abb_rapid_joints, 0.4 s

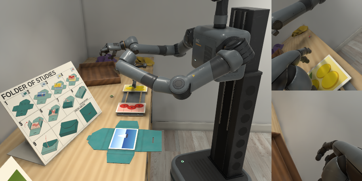R joints -12 58 13 110 29 -28 5, 591 -535 152, 61 -36 -71, 79 27 54, 35, tips 17 11 112, 27 81 113, 6 44 75, -13 40 67. L joints 58 6 -44 66 -101 81 120, 452 -189 57, -2 -2 -100, 40 92 -2, 96, tips 17 -6 115, 33 -140 100, 6 -130 119, -22 -141 100. Torso joints 569. Base. Camera 751 1064 585, -21 -89 -40, -97 24 -3
T_ROB_R: MoveAbsJ [-12.0,58.2,12.9,110.2,28.8,-27.7,4.8], vmax, fine, tool0;
T_ROB_R: g_MoveTo 35.0;
T_ROB_R: Set_thumb [17.2,11.1,112.3];
T_ROB_R: Set_index [27.0,81.5,113.5];
T_ROB_R: Set_middle [5.6,43.8,75.2];
T_ROB_R: Set_ring [-13.1,40.2,67.0];
T_ROB_L: MoveAbsJ [57.8,6.3,-43.6,65.9,-101.4,81.3,120.5], vmax, fine, tool0;
T_ROB_L: g_MoveTo 96.0;
T_ROB_L: Set_thumb [17.3,-5.9,115.2];
T_ROB_L: Set_index [33.0,-140.0,99.6];
T_ROB_L: Set_middle [5.6,-130.3,118.7];
T_ROB_L: Set_ring [-21.5,-141.3,100.5];
Set_torso [568.6];
Set_base [0.0,0.0,0.0];

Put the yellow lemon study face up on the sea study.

T_ROB_R: MoveAbsJ [-12.0,58.3,12.9,110.0,29.0,-27.5,4.7], vmax, fine, tool0;
T_ROB_R: g_MoveTo 35.1;
T_ROB_R: Set_thumb [17.2,11.0,112.2];
T_ROB_R: Set_index [26.9,81.5,113.3];
T_ROB_R: Set_middle [5.6,43.7,74.9];
T_ROB_R: Set_ring [-13.1,40.2,67.5];
T_ROB_L: MoveAbsJ [58.7,4.9,-44.1,63.9,-100.9,81.0,118.8], vmax, fine, tool0;
T_ROB_L: Set_thumb [17.3,-5.7,115.7];
T_ROB_L: Set_index [32.7,-140.0,99.6];
T_ROB_L: Set_ring [-21.1,-141.4,100.5];
